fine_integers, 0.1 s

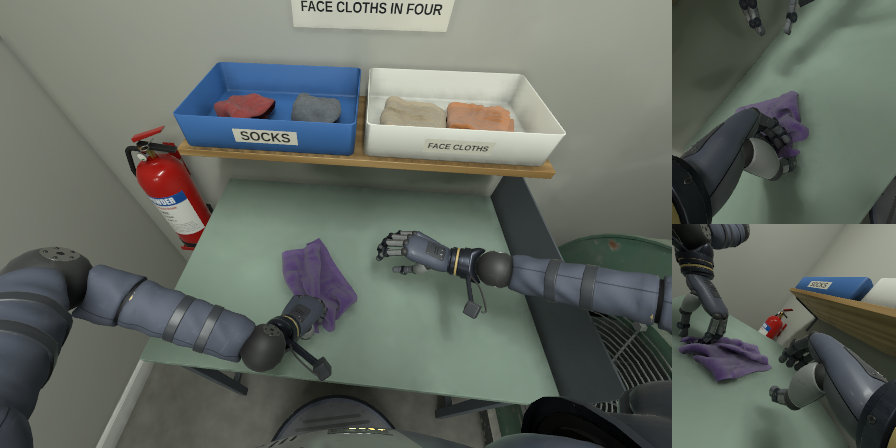R 447 -168 917, 30 54 -79, 39 69 62, 40, tips 15 19 124, 21 74 125, 4 74 125, -13 75 121, -28 77 109. L 349 23 818, 6 -4 -100, -83 55 -7, 22, tips 15 -28 125, 21 -65 125, 4 -65 125, -12 -66 122, -27 -68 109. Base. Head -6 52. Camera 125 -7 1489, 62 -6 -78, -10 -100 0
44653,-16809,91699,7157,27297,9416,3981,1518,1929,12420,2109,7380,12546,405,7439,12492,-1255,7531,12146,-2750,7695,10928,34861,2299,81844,-14764,27347,-988,2202,1498,-2798,12471,2113,-6497,12506,418,-6502,12535,-1239,-6609,12153,-2736,-6837,10880,0,0,0,-985,9003

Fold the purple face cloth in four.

44679,-16808,91693,7159,27301,9414,4020,1528,1897,12425,2106,7398,12549,406,7456,12496,-1258,7603,12138,-2745,7680,10928,34685,2367,81653,-14784,27392,-928,2175,1517,-2856,12381,2116,-6320,12511,363,-6595,12531,-1242,-6627,12156,-2731,-6822,10878,-8,0,4,-1007,8993
